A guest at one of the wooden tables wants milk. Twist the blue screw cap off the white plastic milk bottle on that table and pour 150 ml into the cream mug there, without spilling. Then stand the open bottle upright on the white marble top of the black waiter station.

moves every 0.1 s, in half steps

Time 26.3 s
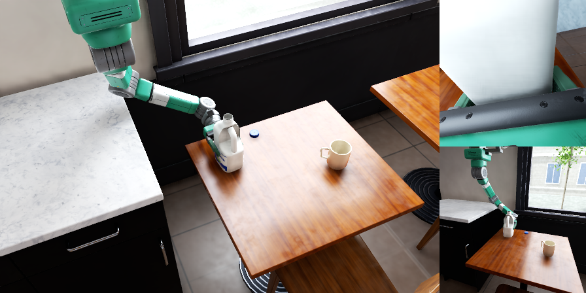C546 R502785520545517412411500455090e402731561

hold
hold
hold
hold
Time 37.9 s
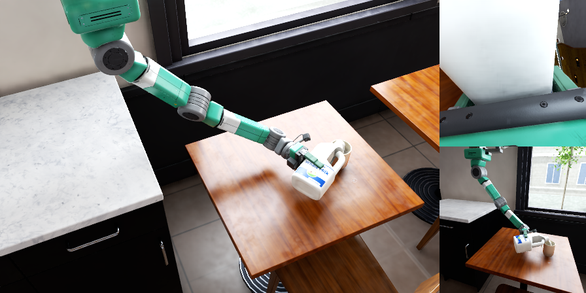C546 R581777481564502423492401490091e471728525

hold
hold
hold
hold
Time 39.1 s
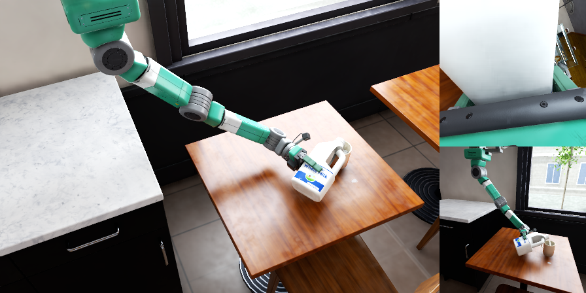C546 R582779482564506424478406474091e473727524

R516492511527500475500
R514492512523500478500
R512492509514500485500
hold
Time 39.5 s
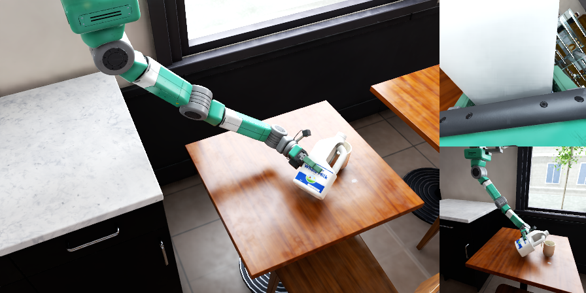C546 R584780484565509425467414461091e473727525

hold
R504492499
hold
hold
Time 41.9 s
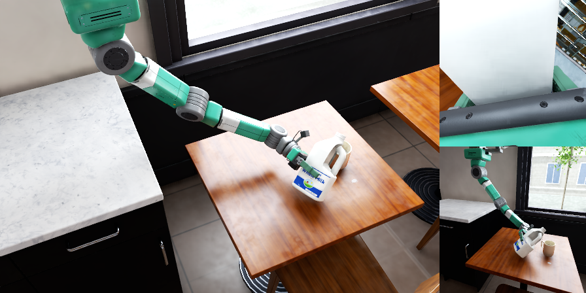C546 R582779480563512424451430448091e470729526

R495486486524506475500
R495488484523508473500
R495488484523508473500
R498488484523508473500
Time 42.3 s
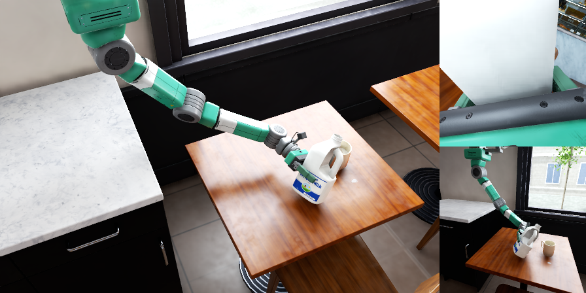C546 R581778477562515423437451440090e467732526

R496492485521506474500
R496496485520506473500
R496498485521506472500
R496496485521508472500
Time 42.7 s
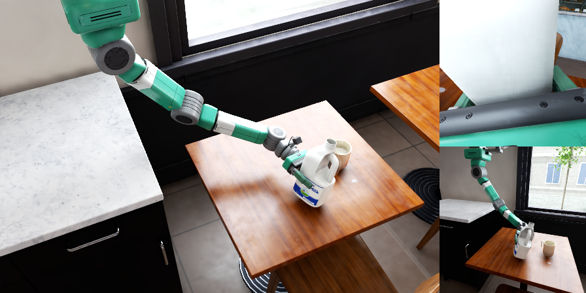C546 R579778474561516423427475437090e465733525

R498496487520508473500
R498500487519506476500
R497506490516504478500
R500508493511504484500
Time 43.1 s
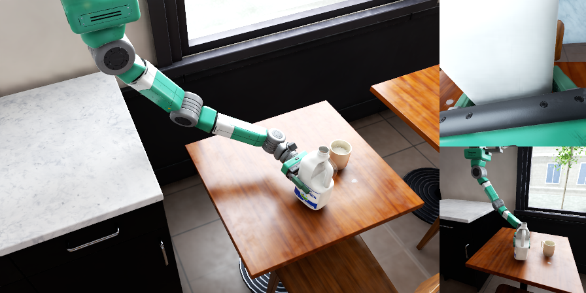C546 R578780472561517422422496438090e464734524

R502508496506504491500
R506504498501502494500
R504504499
hold
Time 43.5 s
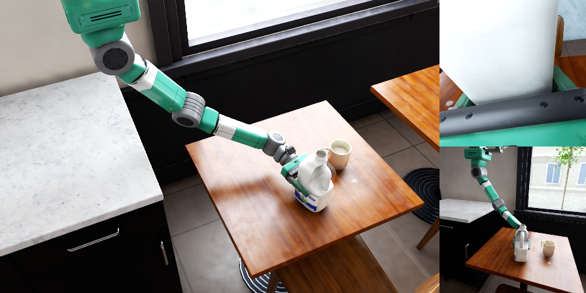C546 R578783471560517422421500439090e466733522

R503494500500500500500
hold
hold
hold
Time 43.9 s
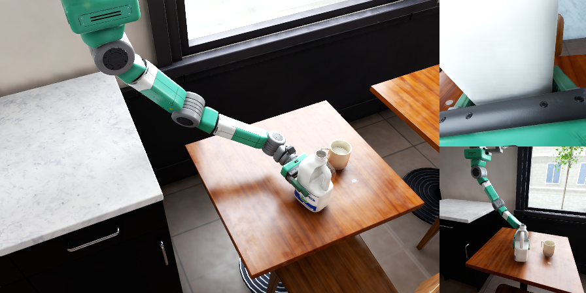C546 R578783471560518422421500439090e466733522

hold
R504492499
R504496499
R504502499
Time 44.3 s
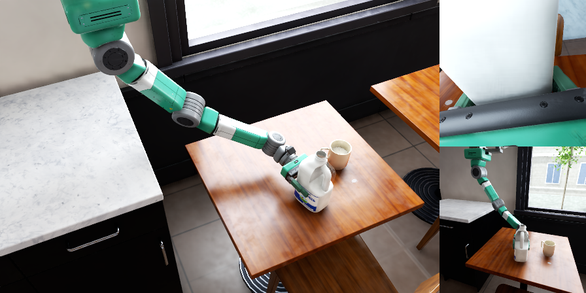C546 R578784471560517422421500439090e466733522

R504504499
R506504501500500497500
R504504499
R503508500
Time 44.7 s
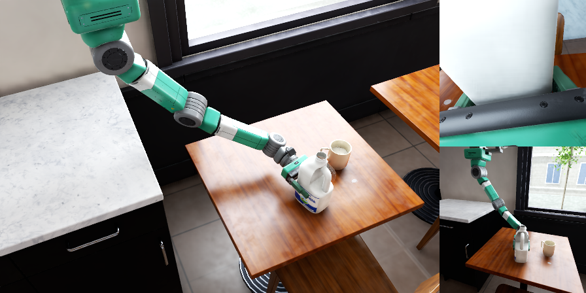C546 R578785471560517422421500439090e468732521

R500492500
hold
hold
hold
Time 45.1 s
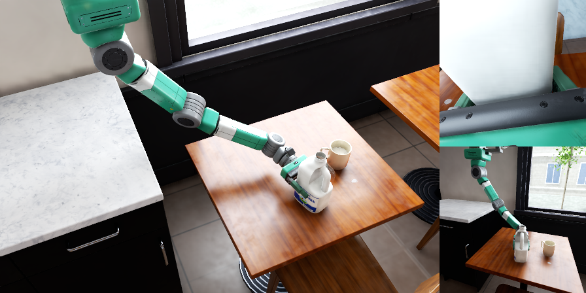C546 R578785471560517422421500439090e467733521

hold
hold
R504498499500500500520
hold
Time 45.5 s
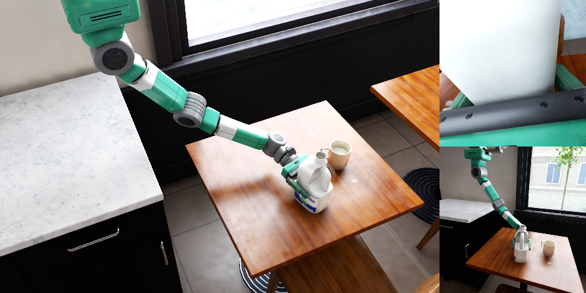C546 R579784471560517422421501439110e467732521

R500506500
R494506502
R492502509
R487498520
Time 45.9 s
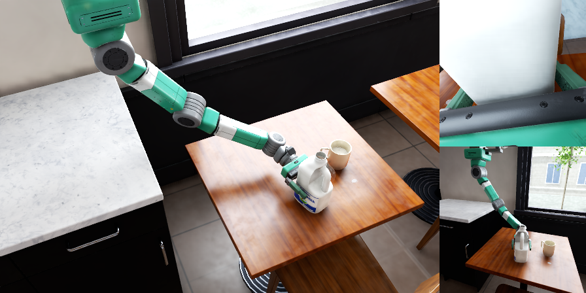C546 R578784472560517422421501439110e467733522

R472494533
R463490545
R458488554
R457488559
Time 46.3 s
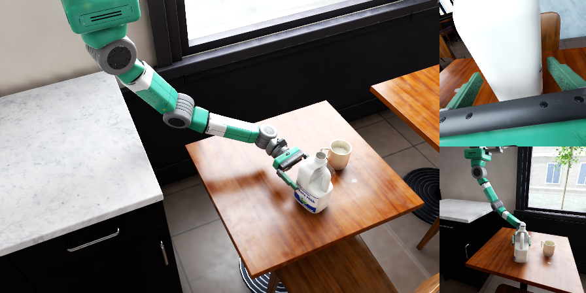C546 R570782482560517422421500439110e456738527

R465488563501498502500
R477488569502496503500
R503488578508492507500
R526490585512488509500e503488538
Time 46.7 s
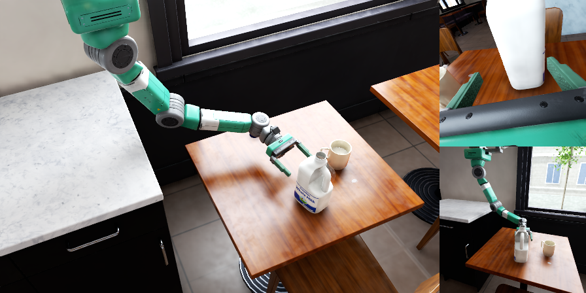C546 R567780497563522426424500435110e448740530

R545490591514484512500e523476545
R558490594516482515500
R567490590518482517500
R572490584518482517500
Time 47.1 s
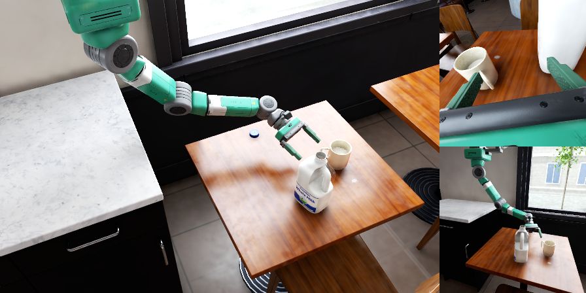C546 R579778515568537437432500427110e455734539

R572490576515482516500
R568492569512482516500
R554494552511486512500
R537496533509492508500
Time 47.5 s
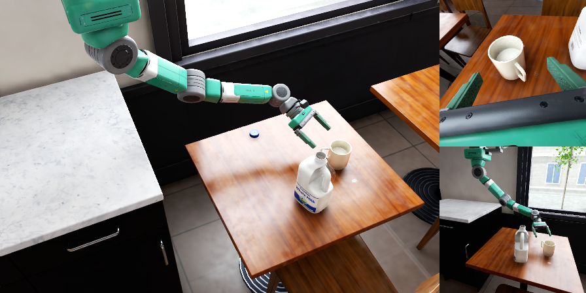C546 R590777527570547447439500420110e468724543

R516498515504496505500
hold
hold
R498502501
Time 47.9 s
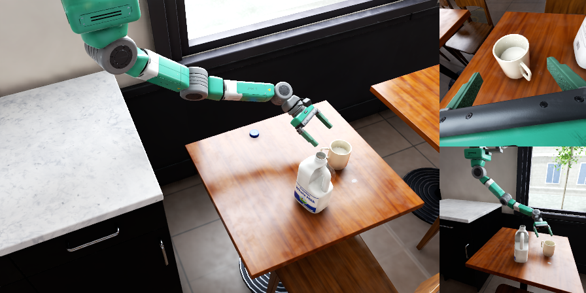C546 R592776529570550449441500419110e470721544

hold
R500500500
hold
hold
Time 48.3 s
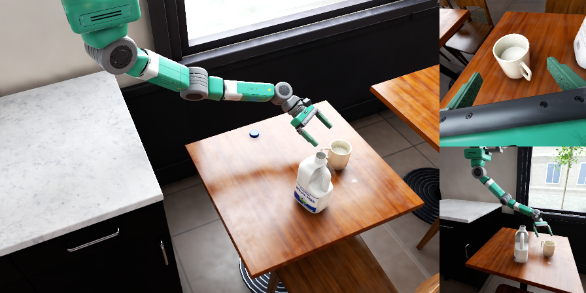C546 R593776529570550449441500419110e470721544

R497500500
R494502499
hold
hold
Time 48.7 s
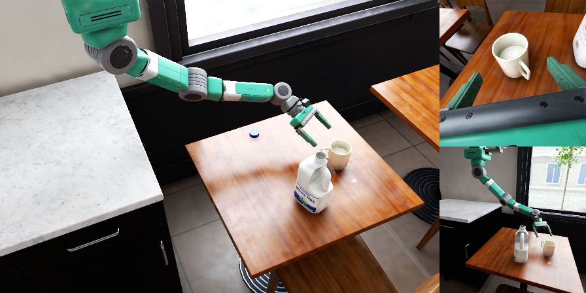C546 R592777529570550449441500419110e469722544

hold
R500498500
hold
Re494510509
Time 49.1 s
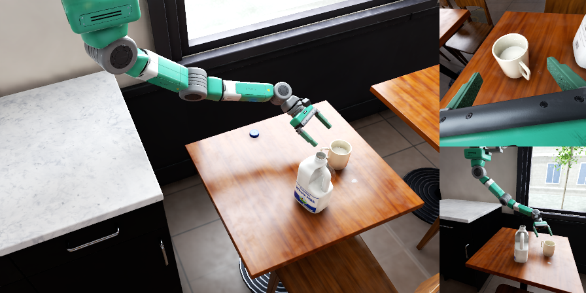C546 R592776529570550449441500419110e469722544

Re492518513
Re490524513
Re491526512
Re491532512
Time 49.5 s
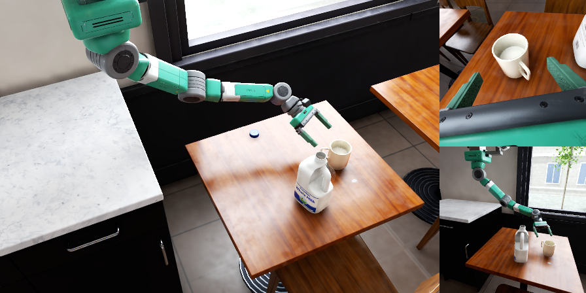C546 R592777529570550449441500419110e468726546

R500498500e490536513
Re491538514
Re491540514
Re494540515
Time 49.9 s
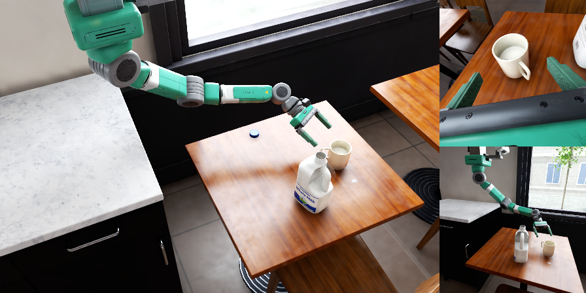C546 R592776529570550449441500419110e466734549

Re494540515
Re495540514
Re495540514
Re498538514
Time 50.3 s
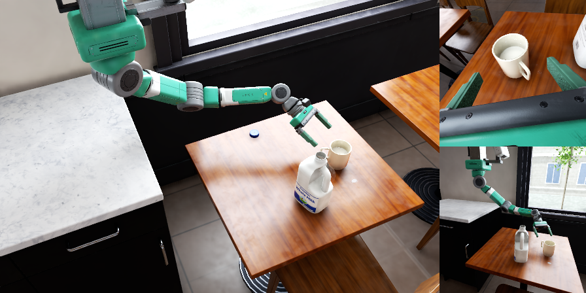C546 R592776529570550449441500419110e465742552

Re500536513
Re498532511
Re500528510
R500502500e500524507
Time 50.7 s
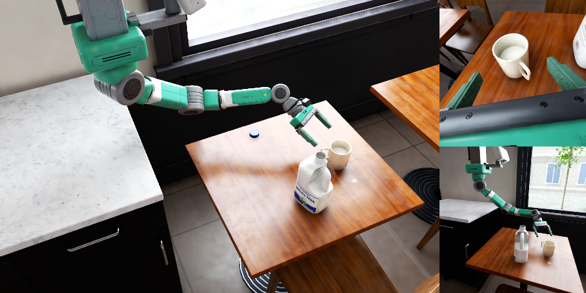C546 R592776529570550449441500419110e464749554

R500502500e500520507
Re501516504
hold
Re500508503
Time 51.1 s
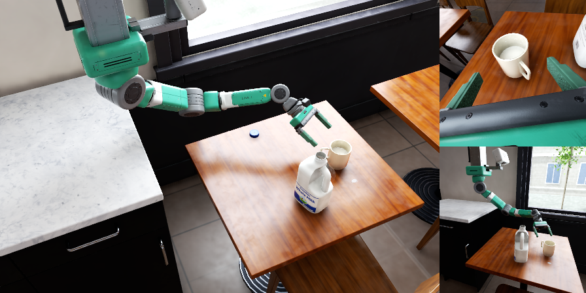C546 R592777529570550449441500419110e464752555

hold
R500502500
hold
hold
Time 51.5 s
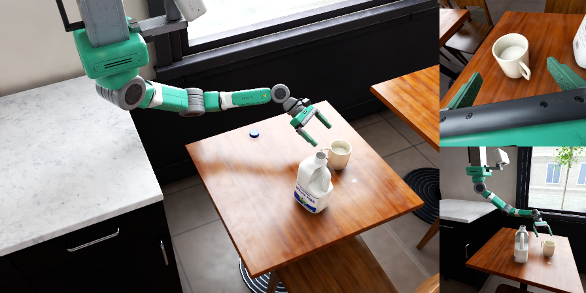C546 R592776529570550449441500419110e465753556

hold
R510512493
R522524486
R537540475499502498500
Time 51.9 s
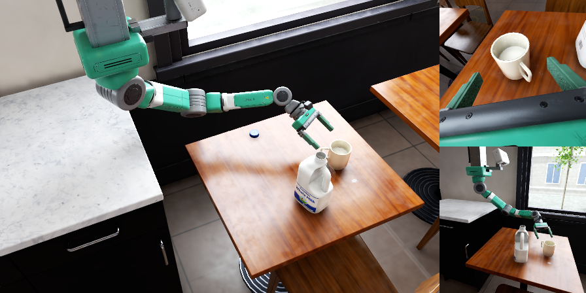C546 R595780527570550448441500420110e467752554

R546550468499504496500
R548550467499504496500
R546544468498504497500
R538536474
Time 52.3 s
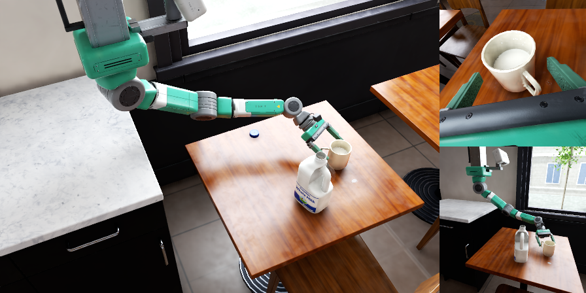C546 R604790521569547445438500422110e477748545

R532528476
R524520482
R518512487
R508506494
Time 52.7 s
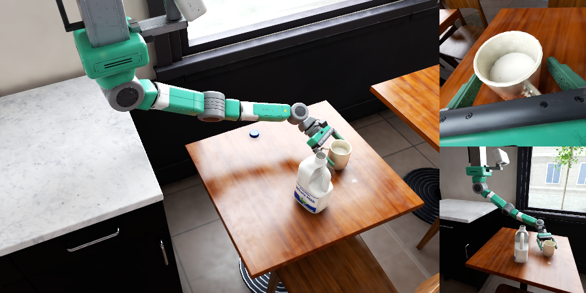C546 R609793517569547445438500422110e485744538

hold
hold
R501500502500500500460
R500500500500500500460
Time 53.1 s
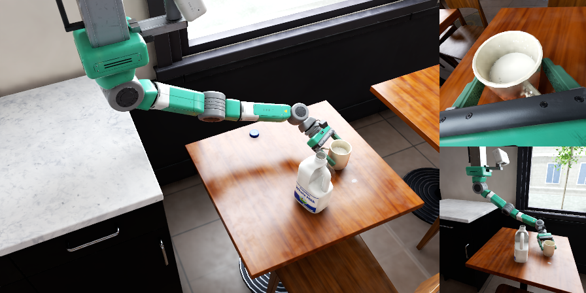C546 R609793517569547445438500421096e485743538

R500500500500500500460
R500500500500500500460
R500500500500500500490
R500500500500500500490
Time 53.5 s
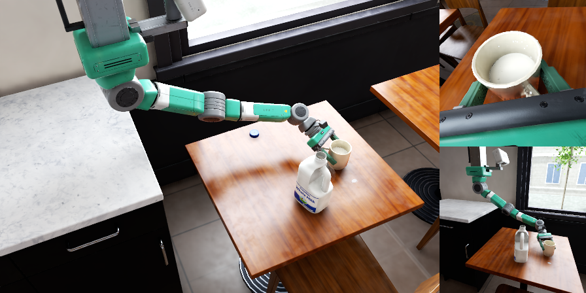C546 R609793517569547445438500421080e485743538

R500500500500500500490
hold
hold
hold
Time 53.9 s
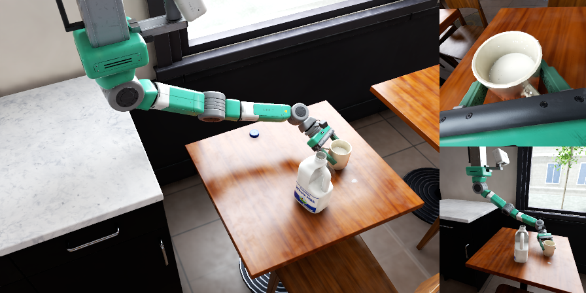C546 R609793517569547445438500422080e485743538

hold
hold
R500494500
R500486500
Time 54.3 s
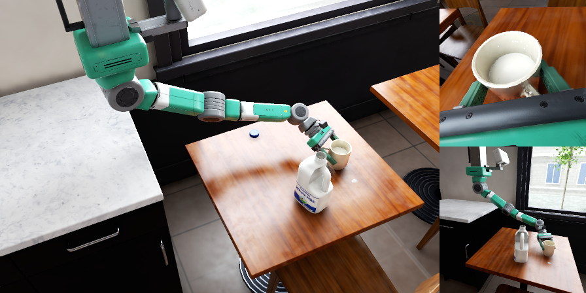C546 R609793517569547445438500421080e485743538

R501474502
R503464500
R500450497
R498442494
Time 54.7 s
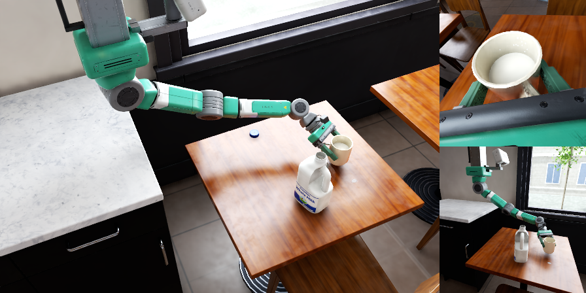C546 R609785517569548446438500421080e483744541

R496438485500504500500e490494527
R497438475499506498500e495488524
R494436465499508498500e499490518
R490436453499512498500
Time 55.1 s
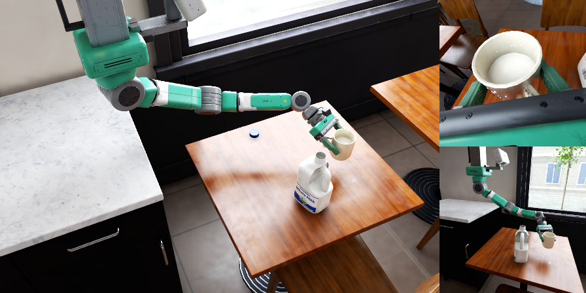C546 R608774512567547443435500424080e482743546

R487436445500514500500
R487434440500514500500
R486436441500514497500
R484440445504514495500
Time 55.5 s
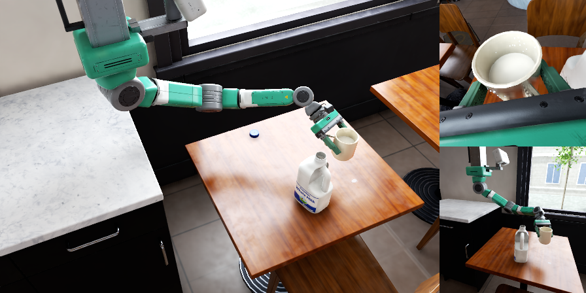C546 R605762501562548437428501430080e483740546

R481446452507512490500
R480450460510510487500
R478454467514508482500e489500518
R475458473516508478500e486502521
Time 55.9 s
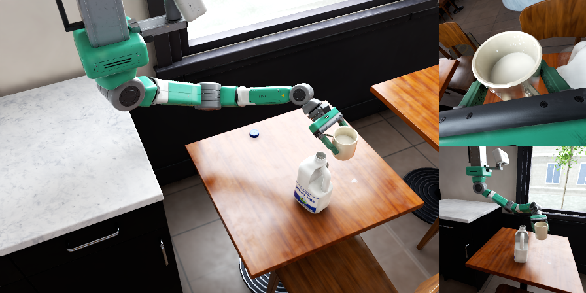C546 R601752492561547437424512436080e482740548

R475464476518506474500e483508520
R476470481518506474500
R477474482518504474500
R481480484518502474500
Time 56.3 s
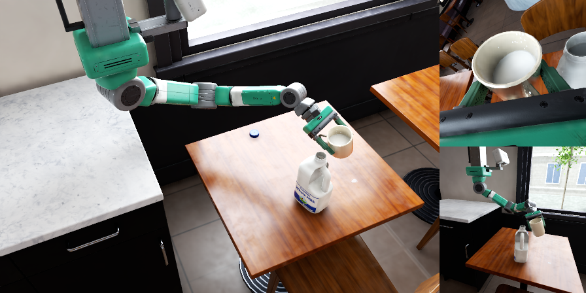C546 R596745488567544440426534442080e478742552

R485486486518500477500
R486490488516500481500
R490492493511502484500
R494496495507502490500
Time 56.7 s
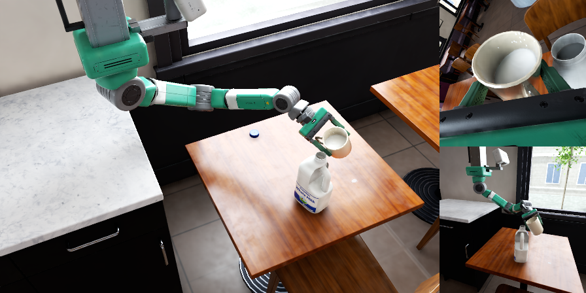C546 R592744485573541445432551447080e475745553

hold
R502496499500500497500
hold
R500498500
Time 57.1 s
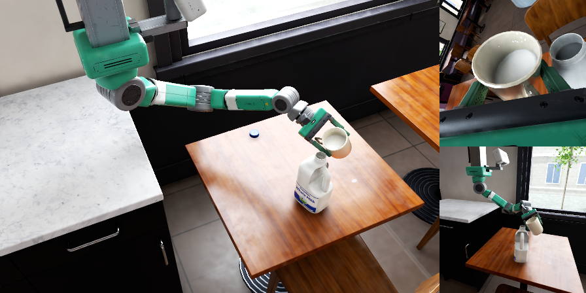C546 R592743485574540445433553448080e475746553

hold
hold
hold
hold
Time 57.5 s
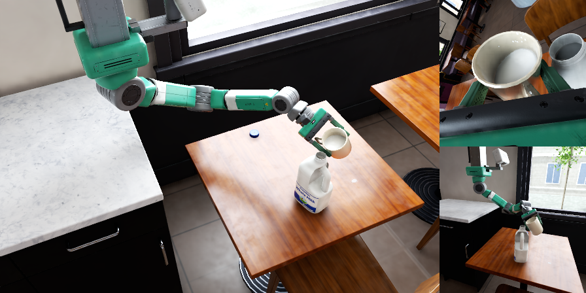C546 R592743485574540445433553448080e475746553

hold
hold
hold
hold
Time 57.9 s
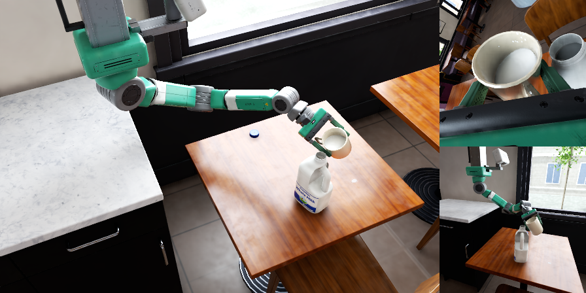C546 R592743485574540445433553448080e475746553

hold
R497496500509500488500e494502505
R496492498518500477500
R492488496521500472500
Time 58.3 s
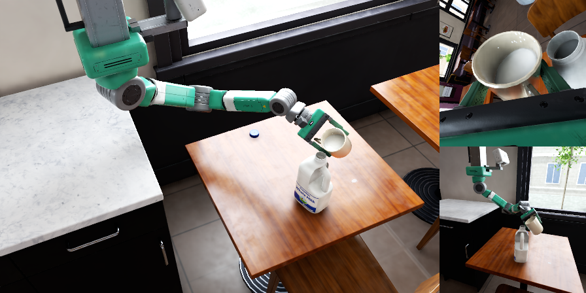C546 R592743485578537449439563453080e473746553

R494486495521500472500
R495484496521500472500e487512502
R498484497518500474500e490510503
R499490498513500480500e493508500
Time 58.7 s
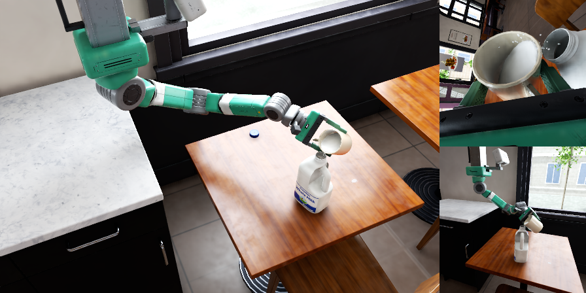C546 R591740484584529453452580463080e471749553

R499492498509500488500
R500496500504500495500
R500496500502500496500
R502496499502500496500
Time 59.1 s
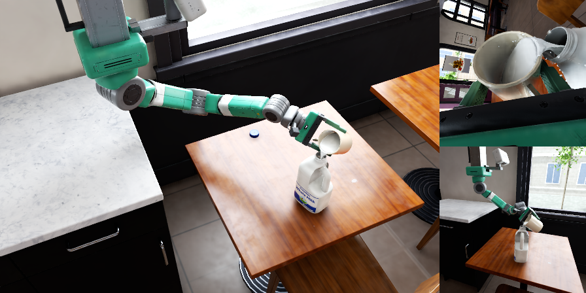C546 R591740484585527454455582465080e470750553

R502496499502500496500
R502496499502500496500
R500496500502500496500
hold
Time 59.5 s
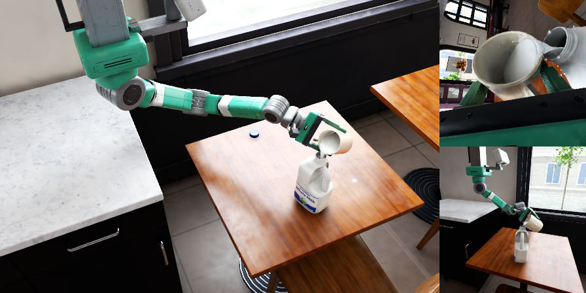C546 R591739484585526455457584467080e470751553

R500496500502500496500
hold
R500496500502500496500
R500496500502500496500
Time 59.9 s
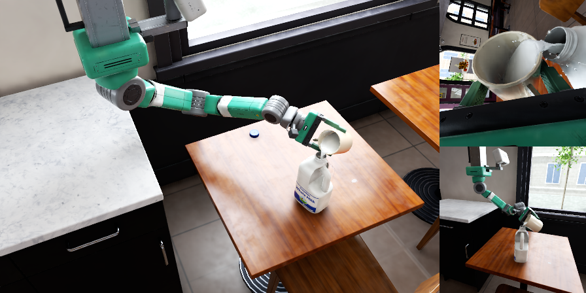C546 R591739484586524455459585468080e470751553

R500496500502500496500
R500496500503500498500
R500496500503500498500
R502496499502500496500
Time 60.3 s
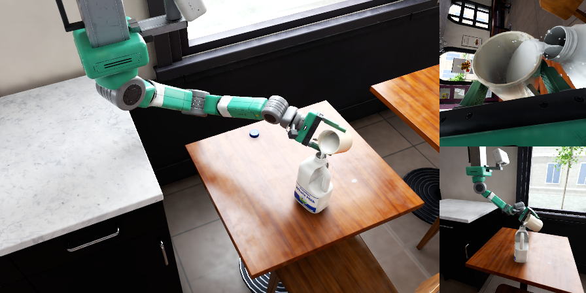C546 R590738484586524456461587470080e470751553

hold
R500496500502500496500
hold
R500496500502500496500
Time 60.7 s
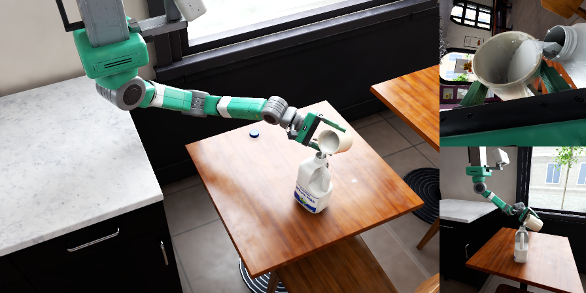C546 R590738484587523456462588471080e469751552

hold
R503504500493500510500
R504512502481500524500
R504516502475500531500e512482506
